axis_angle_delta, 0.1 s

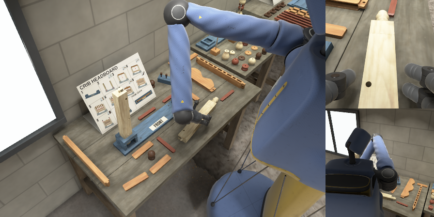R 459 -106 754, -17 -73 -67, -97 23 0, 67, tips 0 -45 176, 15 44 178, -15 44 178. Base. Camera 261 888 1889, 27 -62 -74, -92 -40 1

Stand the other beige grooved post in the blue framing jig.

position: 0.0 0.1 -1.9; rotation: 0.74 -0.55 0.40 0.3; gripper: 6.7; thumb: 0.0 0.0 0.0; index: 0.0 0.0 0.0; middle: 0.0 0.1 0.0
base: 0.0 0.0 0.0
